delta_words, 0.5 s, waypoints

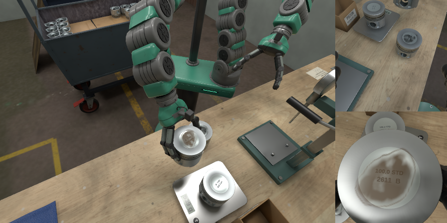R 67 466 257, 40 82 -40, -71 0 -70, 91, tips 0 -56 146, 12 52 147, -12 54 147. L 318 389 487, -47 64 -60, -79 0 62, 126, tips 0 75 145, 12 -74 147, -12 -74 147. Camera 665, 1 77 63, 100 -2 0

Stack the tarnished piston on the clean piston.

R right 83 up 9 near 70 cw 3 tipright 1 close 15t500527499i500477498m500477499 L right 0 tipaway 0
